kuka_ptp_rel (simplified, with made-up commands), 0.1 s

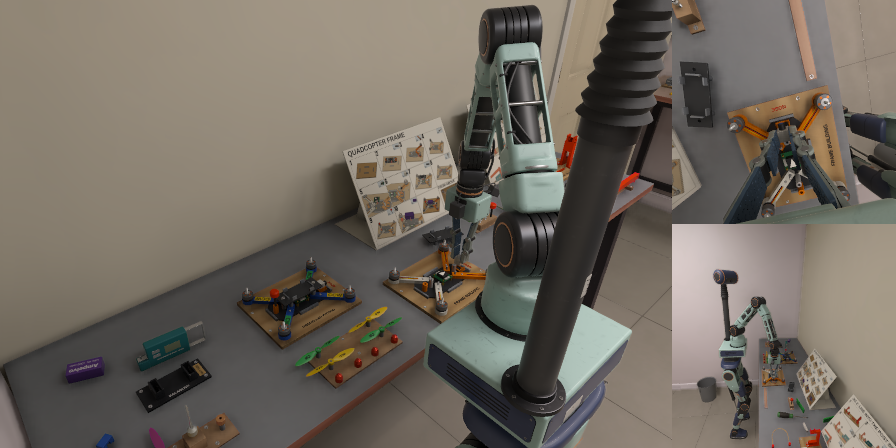R joints 35 36 -7 119 9 25 -139, 346 -270 70, -1 0 -100, -100 0 1, 18. Torso joints 428. Base. Camera -277 664 833, 66 -54 -53, -64 -77 -1

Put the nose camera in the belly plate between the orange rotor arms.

PTP_REL {A1 -0.09, A2 0.02, A3 0.01, A4 0.04, A5 0.02, A6 -0.06, A7 0.08}
GRIP(13.1)
